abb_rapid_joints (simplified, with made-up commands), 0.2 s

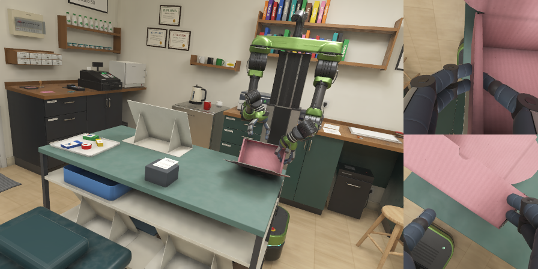R joints -14 0 126 40 -111 72, 478 -49 1046, 50 16 -85, 60 -77 21, 92, tips 0 -55 146, 12 54 147, -12 54 147. L joints -3 25 78 44 -110 112, 557 126 960, -27 0 -96, 0 -100 0, 4, tips 0 16 144, 12 -5 145, -12 -5 145. Torso joints 714. Base. Camera 1919 191 1439, -88 -37 -29, -41 90 12
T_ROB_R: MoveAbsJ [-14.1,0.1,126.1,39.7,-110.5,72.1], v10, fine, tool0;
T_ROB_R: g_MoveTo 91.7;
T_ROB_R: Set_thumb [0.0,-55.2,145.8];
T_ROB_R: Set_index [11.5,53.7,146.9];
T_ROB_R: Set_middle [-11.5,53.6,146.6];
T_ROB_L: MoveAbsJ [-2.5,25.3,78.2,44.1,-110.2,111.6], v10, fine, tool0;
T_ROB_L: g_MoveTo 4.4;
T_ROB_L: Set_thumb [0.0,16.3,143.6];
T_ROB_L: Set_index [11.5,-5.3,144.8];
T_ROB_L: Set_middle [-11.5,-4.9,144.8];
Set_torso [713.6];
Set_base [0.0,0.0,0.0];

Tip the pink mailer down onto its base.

T_ROB_R: MoveAbsJ [-7.7,1.1,125.8,47.9,-110.5,80.8], v200, fine, tool0;
T_ROB_R: g_MoveTo 92.2;
T_ROB_R: Set_index [11.5,53.7,146.8];
T_ROB_R: Set_middle [-11.5,53.7,146.6];
T_ROB_L: MoveAbsJ [-3.1,18.3,90.4,41.6,-104.1,107.7], v300, fine, tool0;
T_ROB_L: g_MoveTo 0.0;
T_ROB_L: Set_thumb [0.0,-2.6,135.1];
T_ROB_L: Set_index [11.5,9.7,137.3];
T_ROB_L: Set_middle [-11.5,9.1,138.2];
Set_base [0.1,0.0,0.0];
